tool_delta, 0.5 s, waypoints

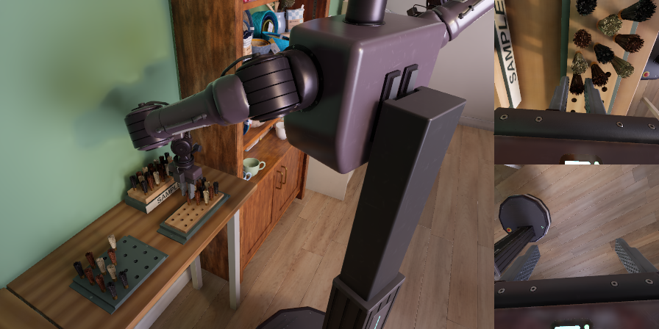R 609 349 1158, 0 100 0, 79 0 61, 110. L -206 758 928, 0 100 0, 87 0 -50, 21. Base. Camera 839, 0 56 83, 100 -1 0

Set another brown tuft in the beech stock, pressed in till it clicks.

R499501500 L497501471500500500502 B500500500
